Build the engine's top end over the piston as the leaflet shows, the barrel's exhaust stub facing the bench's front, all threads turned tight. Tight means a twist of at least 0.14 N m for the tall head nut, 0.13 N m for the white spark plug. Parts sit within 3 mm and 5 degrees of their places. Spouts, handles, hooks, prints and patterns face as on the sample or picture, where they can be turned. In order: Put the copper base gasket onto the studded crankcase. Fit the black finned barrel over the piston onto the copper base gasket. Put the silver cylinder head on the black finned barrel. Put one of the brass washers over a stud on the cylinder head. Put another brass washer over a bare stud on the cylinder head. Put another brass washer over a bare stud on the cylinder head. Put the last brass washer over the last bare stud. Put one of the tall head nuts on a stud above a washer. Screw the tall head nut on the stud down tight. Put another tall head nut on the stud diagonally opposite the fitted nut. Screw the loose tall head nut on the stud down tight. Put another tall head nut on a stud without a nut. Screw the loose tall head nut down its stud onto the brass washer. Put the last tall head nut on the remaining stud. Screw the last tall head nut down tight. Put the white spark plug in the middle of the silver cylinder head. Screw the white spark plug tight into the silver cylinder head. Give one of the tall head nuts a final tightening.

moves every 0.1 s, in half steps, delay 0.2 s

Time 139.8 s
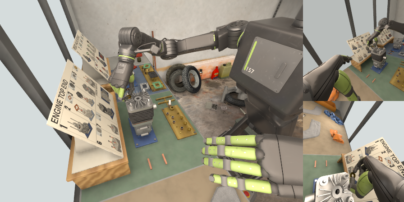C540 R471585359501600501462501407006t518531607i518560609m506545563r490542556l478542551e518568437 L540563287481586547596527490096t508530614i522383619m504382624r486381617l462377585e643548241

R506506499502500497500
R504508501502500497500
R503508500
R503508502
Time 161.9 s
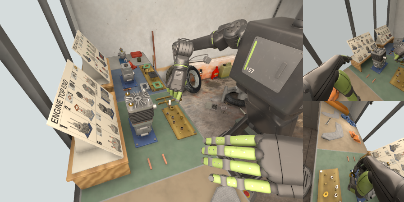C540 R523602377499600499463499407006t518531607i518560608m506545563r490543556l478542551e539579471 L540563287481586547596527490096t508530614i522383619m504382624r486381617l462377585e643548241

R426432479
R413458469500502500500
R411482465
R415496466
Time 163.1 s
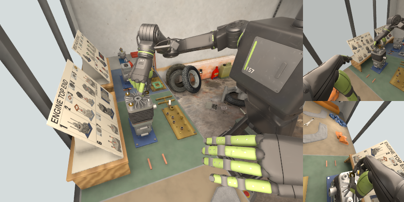C540 R488584365500600500462500407006t518531607i518560608m506545563r490543556l478542551e522571448 L540563287481586547596527490096t508530614i522383619m504382624r486381617l462377585e643548241

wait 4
R503498502
hold
R502498504
hold
hold
hold
R504502501498500496500
R506504499497500490500
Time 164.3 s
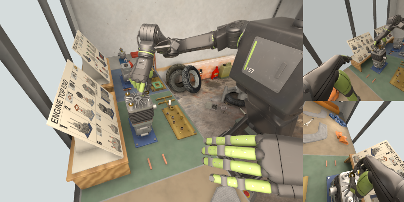C540 R489584365500600500462500407006t518531607i518560608m506545563r490543556l478542551e522571449 L540563287481586547596527490096t508530614i522383619m504382624r486381617l462377585e643548241

R504506498497500490500
R504508498497500490500
R506508499497500490500
R504508501498500493500
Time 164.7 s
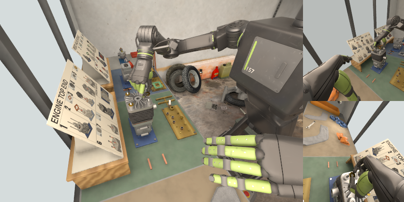C540 R489585364506600498462501407006t518531607i518560608m506545563r490543556l478542551e522572448 L540563287481586547596527490096t508530614i522383619m504382624r486381617l462377585e643548241

R504510501498500496500
R502510501
R502508501
R502508501
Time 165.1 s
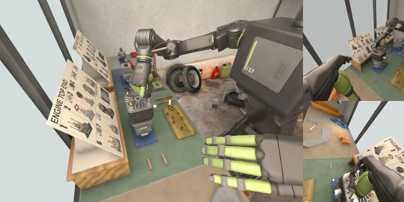C540 R490588364511599497462501407006t518531607i518560608m506545563r490543556l478542551e523574448 L540563287481586547596527490096t508530614i522383619m504382624r486381617l462377585e643548241

R502508504
R502508504
R503506502
R502504501
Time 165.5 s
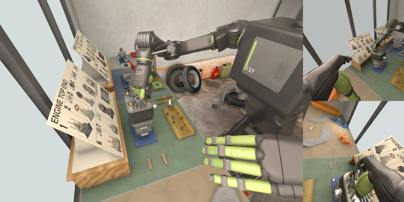C540 R490590364510599497462501407006t518531607i518560608m506545563r490543556l478542551e523575448 L540563287481586547596527490096t508530614i522383619m504382624r486381617l462377585e643548241

R500504503
R502506501
R502508501
R502508501
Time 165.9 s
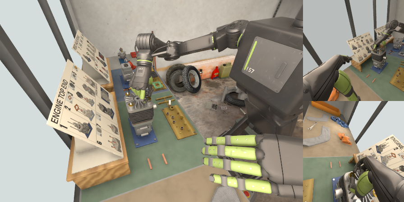C540 R490591364510599497462501407006t518531607i518560608m506545563r490543556l478542551e524576448 L540563287481586547596527491096t508530614i522383619m504382624r486381617l462377585e643548241

R502504504
R502500504
hold
hold
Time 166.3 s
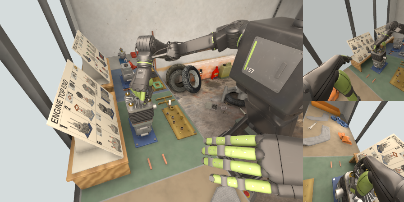C540 R490593364510599497462501407006t518531607i518560608m506545563r490543556l478542551e524576449 L540563287481586547596527490096t508530614i522383619m504382624r486381617l462377585e643548241

R502498501500498500500t500504498i501495498
Rt501500500i500499500
Rt500498500i500502500
Rt500495501i500505500
Rt499493501i499509500m500499503r500499502l500499501
Rt499496499i499506499m500500506r500497503l500500503
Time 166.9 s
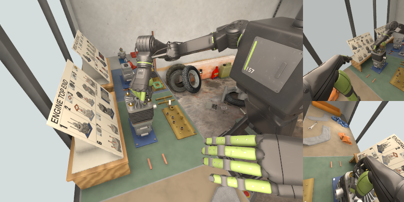C540 R490593364510599497463501407007t519531607i519560609m506545563r490543556l478542551e524576449 L540563287481586547596527490096t508530614i522383619m504382624r486381617l462377585e643548241

Rm500500506r500498506l500499503
Rm500500506r500499504l501498506
R500486503m500499505r500500503
R500470503m500499504r500500502l500500503
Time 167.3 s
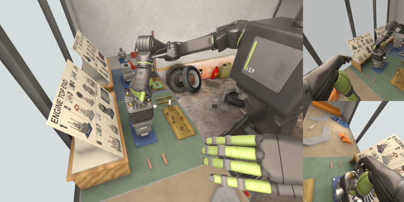C540 R490593364510599497463501407016t518525607i518568608m506544569r490540561l478541554e524576449 L540563287481586547596527490096t508530614i522383619m504382624r486381617l462377585e643548241

R503446502r500500502l500500502
R510430507r500500502
R533442530r500500502
R562468554500500503500r500500502
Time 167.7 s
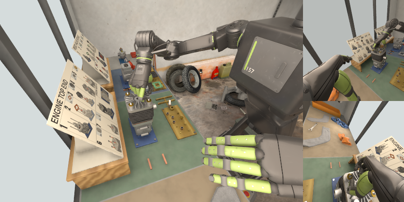C540 R490587364510599497463501407016t518525606i518568608m506543574r490540563l478540558e523574448 L540563287481586547596527490096t508530614i522383619m504382624r486381617l462377585e643548241

R578492566502500504500
R582508567
R578534559500500503500
R571558549500498503500
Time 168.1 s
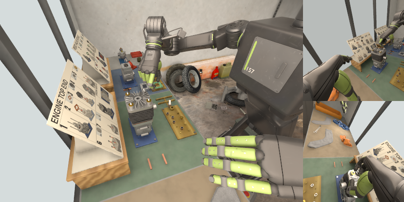C540 R501579373508600497463501407016t518525606i518568608m506543574r490540566l479539559e526571457 L540563287481586547596527490096t508530614i522383619m504382624r486381617l462377585e643548241

R561576536502498501500
R551586526500500503500e558512556
R546592519500500503500e555510549
R542594517500498503500e551510539
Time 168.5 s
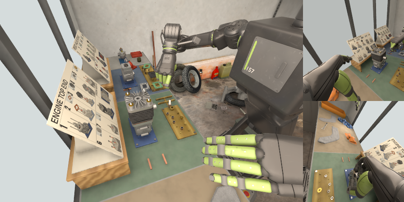C540 R516590383506600498463500407016t518525606i518568608m506543574r490540566l479539559e538574473 L540563287481586547596527490096t508530614i522383619m504382624r486381617l462377585e643548241

R542594514502498504500
R542596514
R539594514500500503500
R539592514499500504500
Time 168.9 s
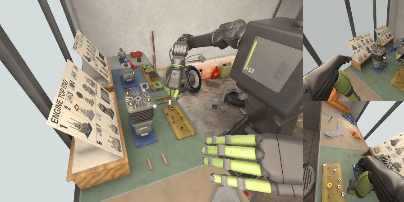C540 R525611387503600499464500407016t518525606i518568608m506543574r490540566l479539559e549577482 L540563287481586547596527490096t508530614i522383619m504382624r486381617l462377585e643548241

R532588511
R520580507500500503500
R508564503
R502544501
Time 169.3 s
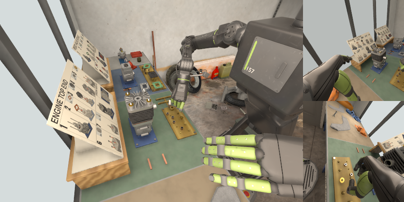C540 R533632390501600499464500407016t518525606i518568608m506543574r490540566l479539559e558580486 L540563287481586547596527490096t508530614i522383619m504382624r486381617l462377585e643548241

R502522501
R502506501
hold
hold
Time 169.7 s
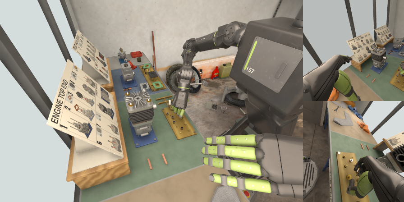C540 R534642390500600500464500407016t518525606i518568608m506543574r490540566l479539559e560584486 L540563287481586547596527490096t508530614i522383619m504382624r486381617l462377585e643548241

hold
hold
R500498500
R498498499
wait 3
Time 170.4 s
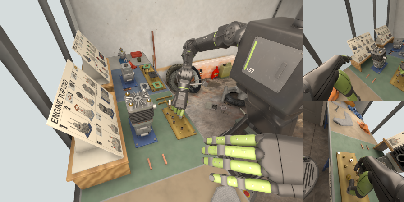C540 R533642390500600500464500407016t518525606i518568608m506543574r490540566l479539559e560584485 L540563287481586547596527490096t508530614i522383619m504382624r486381617l462377585e643548241

R502510501
R502520501
R502524501
R500522500
R500520500
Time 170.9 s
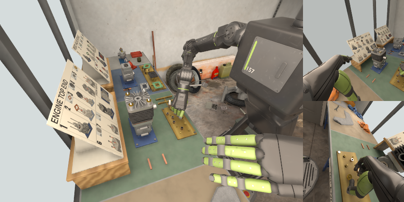C540 R533645390500600500464500407016t518525606i518568608m506543574r490540566l479539559e561585485 L540563287481586547596527490096t508530614i522383619m504382624r486381617l462377585e643548241

R502516501
R502510501
R502502501
hold
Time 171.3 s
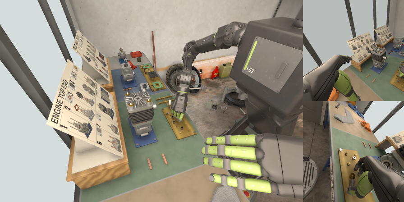C540 R533649390500600500464500407016t518525606i518568608m506543574r490540566l479539559e561587484 L540563287481586547596527490096t508530614i522383619m504382624r486381617l462377585e643548241

hold
Rt500505500i500495500
hold
Ri500495500
Rt500502500i501495500
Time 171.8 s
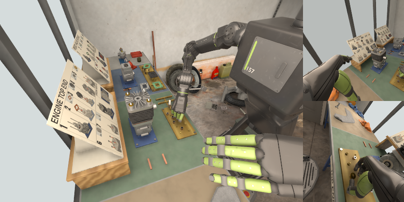C540 R533650390500600500464500407012t518527606i517566608m506543574r490540566l479539559e561588484 L540563287481586547596527490096t508530614i522383619m504382624r486381617l462377585e643548241

Rt500502500i501495500
Rt500502500i501495500
Rt500500499i500499499
Rt500503497i500496497m500500498r500500498l500500499
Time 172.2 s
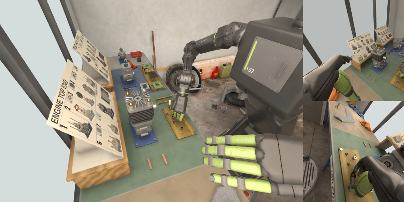C540 R533650390500600500464500407007t518530607i518561608m506543574r490540566l479539559e561588484 L540563287481586547596527490096t508530614i522383619m504382624r486381617l462377585e643548241

Rt500507496i501493495m500500497r500500497l501500497
Rt500507497m500500497
Rt500508497i502490496m500500497r500500497l501500497
Rm500500497r500500497
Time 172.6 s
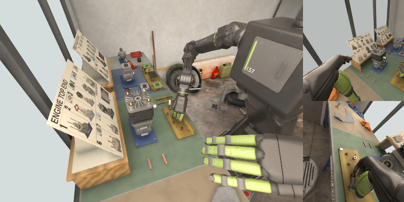C540 R533650390500600500464500407006t518531606i518561608m507543572r491540564l479539558e561588484 L540563287481586547596527490096t508530614i522383619m504382624r486381617l462377585e643548241

Rm500500497l500500498
Rm500500497r499500497l500500498
hold
R502498501m500500497r500501497l500501498
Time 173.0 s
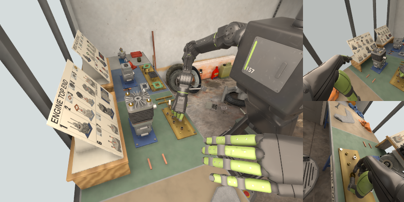C540 R533649390500600500464500407006t518531607i518561609m507543568r491540561l479540555e561587484 L540563287481586547596527490096t508530614i522383619m504382624r486381617l462377585e643548241

R502484501
R500464500
R500436500m500501498r499501499l500501499
R497412500
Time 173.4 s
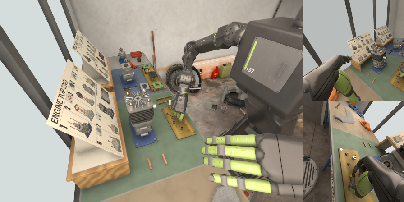C540 R534648390500600500464500407006t518531607i518561609m507543565r490541557l479540553e561587484 L540563287481586547596527490096t508530614i522383619m504382624r486381617l462377585e643548241

R488400499
R478396493m500501500r500502499l500501499
R468396489
R462398487501500498500
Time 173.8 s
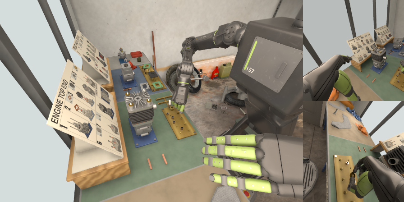C540 R532631389500600500464500407007t518531607i518561609m507544563r490541557l478541552e558581486 L540563287481586547596527490096t508530614i522383619m504382624r486381617l462377585e643548241

R459400484
R458398486
R458398486
R455402486
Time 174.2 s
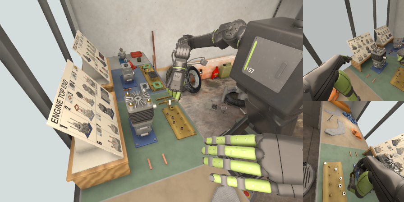C540 R523606386500600500464500407007t518531607i518561609m507545563r490543556l478542551e545577479 L540563287481586547596527490096t508530614i522383619m504382624r486381617l462377585e643548241

R441412488
R427424490500502500500
R411450495
R401474498
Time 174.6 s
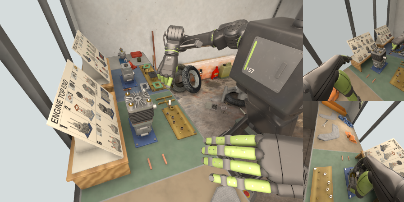C540 R511586383501600500464500407007t518531607i518561609m507545563r490543556l478542551e534572469 L540563287481586547596527490096t508530614i522383619m504382624r486381617l462377585e643548241

R403494502500500503500
R414504505
R436510505
R460510503499502502500
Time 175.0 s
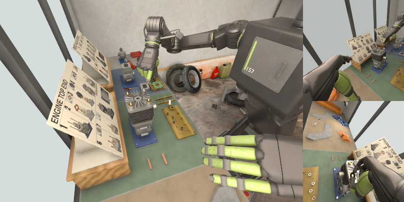C540 R493581382501600500463500407007t518531607i518561609m507545563r490543556l478542551e529571463 L540563287481586547596527491096t508530614i522383619m504382624r486381617l462377585e643548241

R483508502
R496502502
hold
hold
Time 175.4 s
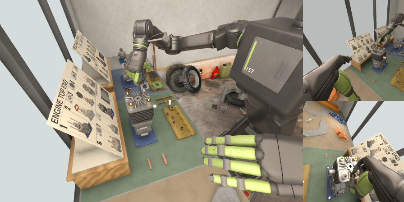C540 R483584383501600500463500407007t518531607i518561609m507545563r490543556l478542551e527571459 L540563287481586547596527490096t508530614i522383619m504382624r486381617l462377585e643548241

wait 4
R503498502
hold
R503498502
hold
hold
hold
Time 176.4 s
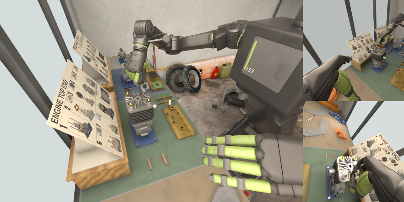C540 R483584383500600500463500407007t519531607i518561609m507545563r490543556l478542551e527571460 L540563287481586547596527490096t508530614i522383619m504382624r486381617l462377585e643548241

R504502501
R507504498
R508506499503500500500
R508506499
R507506498
R507506498
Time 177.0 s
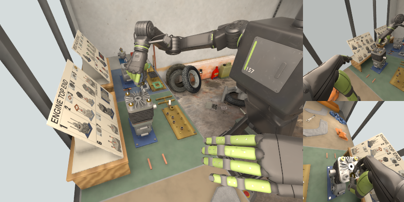C540 R484585382501600501463501407007t519531607i518561609m507545563r490543556l478542551e527572460 L540563287481586547596527490096t508530614i522383619m504382624r486381617l462377585e643548241

R506508499
R504508501501500498500
R503510502
R502508501
